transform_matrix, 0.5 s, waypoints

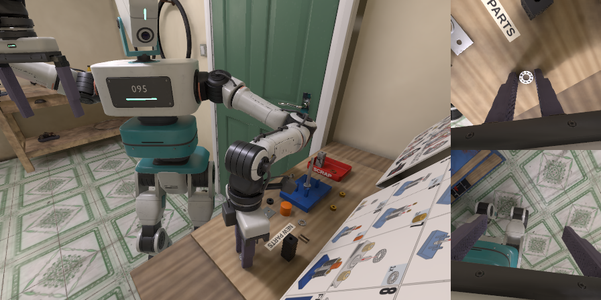R 304 -166 1158, 0 0 -100, 0 -100 0, 128. L 478 323 865, 0 0 -100, 95 32 0, 30. Camera 784 307 1309, -88 -6 -48, -5 100 -2
right matrix: 1.000 -0.002 -0.003 0.304 -0.002 -1.000 0.004 -0.166 -0.003 -0.004 -1.000 1.158; gripper: 0.128
left matrix: -0.319 0.948 0.002 0.478 0.948 0.319 0.002 0.323 0.001 0.002 -1.000 0.865; gripper: 0.030

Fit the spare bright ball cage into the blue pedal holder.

right matrix: 1.000 -0.002 -0.003 0.304 -0.002 -1.000 0.004 -0.165 -0.003 -0.004 -1.000 1.158
left matrix: -0.314 0.950 -0.002 0.478 0.950 0.314 -0.004 0.323 -0.003 -0.003 -1.000 0.865; gripper: 0.000
